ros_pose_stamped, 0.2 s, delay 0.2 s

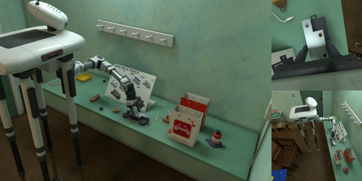R 518 -408 812, 0 -37 -93, -100 2 0, 64. Base. Camera -726 -1129 1834, 75 44 -50, 53 -85 4
pose: {position: {x: 0.5182, y: -0.4082, z: 0.8120}, orientation: {x: 0.688, y: -0.701, z: 0.135, w: 0.134}}
gripper: {position: 0.0640}
base: {forward: 0.0000, left: 0.0000, turn_left: 0.000}

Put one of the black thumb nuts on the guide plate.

pose: {position: {x: 0.5181, y: -0.4079, z: 0.8156}, orientation: {x: 0.688, y: -0.702, z: 0.133, w: 0.131}}
gripper: {position: 0.0685}
base: {forward: 0.0000, left: -0.0001, turn_left: 0.000}
